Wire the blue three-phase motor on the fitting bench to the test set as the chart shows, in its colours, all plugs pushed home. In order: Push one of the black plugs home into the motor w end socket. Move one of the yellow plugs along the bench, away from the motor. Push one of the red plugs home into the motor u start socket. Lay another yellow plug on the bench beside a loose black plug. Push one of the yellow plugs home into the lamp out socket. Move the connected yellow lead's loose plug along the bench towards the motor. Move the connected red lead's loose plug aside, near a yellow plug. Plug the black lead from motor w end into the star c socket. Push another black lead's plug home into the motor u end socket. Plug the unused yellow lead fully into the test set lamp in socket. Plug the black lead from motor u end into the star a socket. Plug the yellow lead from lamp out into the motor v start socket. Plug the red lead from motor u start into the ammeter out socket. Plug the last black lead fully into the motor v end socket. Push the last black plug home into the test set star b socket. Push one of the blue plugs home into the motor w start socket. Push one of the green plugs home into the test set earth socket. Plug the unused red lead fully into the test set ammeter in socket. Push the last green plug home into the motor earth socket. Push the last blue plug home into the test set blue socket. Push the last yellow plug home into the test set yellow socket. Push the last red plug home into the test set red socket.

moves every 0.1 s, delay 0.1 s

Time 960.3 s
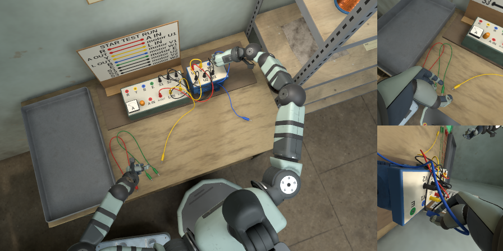C577 R529812402461571559417500445001t514529605i513549606m506538552r491536547e590746331 L452814279565566538574435485018t513482604i512439606m505464562r492466555e423727202

hold
R500502496
R500505495
R499505494
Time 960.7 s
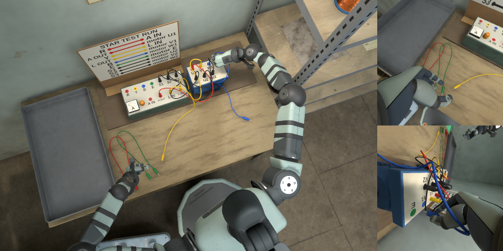C577 R529813401461571558417500445001t513529605i513549606m506538552r491536547e590746331 L452814279565566538574435485018t513482604i512439606m505464562r492466555e423727202

R498504494
R495501494
R493500494
R491499495t500511496i502489496
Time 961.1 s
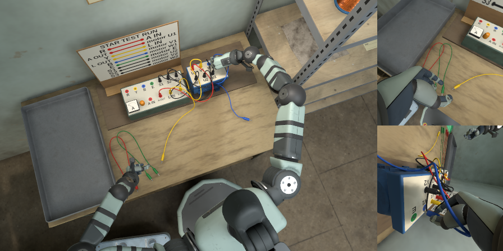C577 R528814400461571558417500445001t513529605i513549606m506538552r491536547e590745331 L452814279565566538574435485018t513482604i512439606m505464562r492466555e423727202

R491499495t500510497
R491499495
R492498496
R494498497
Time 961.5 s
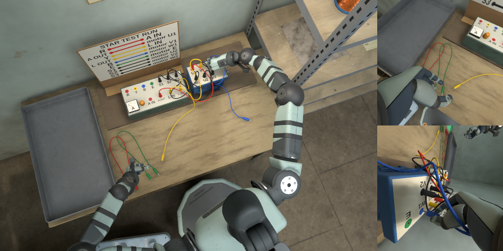C577 R524814398461571558417500445001t513529605i513548606m506538552r491536547e588744331 L452814279565566538574435485018t513482604i512439606m505464562r492466555e423727202

R496499497
R500499498
R504499499
R506499500
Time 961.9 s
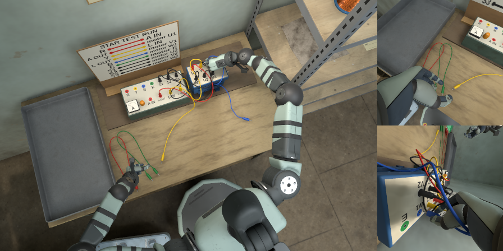C577 R523814398461571558417500445001t513529605i514548606m506538552r491536547e587744331 L452814279565565538574435485018t513482604i512439606m505464562r492466555e423727202

R506499500
hold
hold
hold
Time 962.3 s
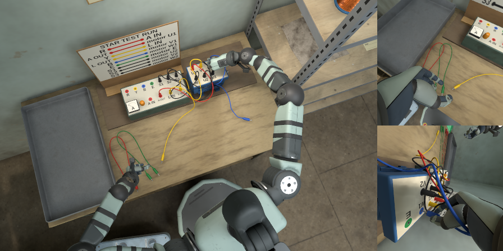C577 R525814399461571558417500445001t513529605i514548606m506538552r491536547e588744331 L452814279565566538574435485018t513482604i512439606m505464562r492466555e423727202

hold
hold
R500500499
R499501500
R499502500
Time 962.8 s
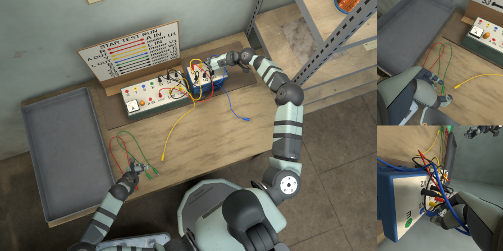C577 R524815399461571558417500445001t513529605i514548606m506538552r491536547e588745331 L452814279565566538574435485018t513482604i512439606m505464562r492466555e423727202

R500502499
R500502498
R500502498
hold
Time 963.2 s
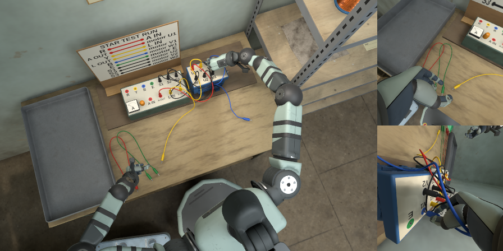C577 R524816399461571558417500445001t513529605i514548606m506538552r491536547e587746331 L452814279565566538574435485018t513482604i512439606m505464562r492466555e423727202

hold
hold
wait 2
R501501499
R501502499
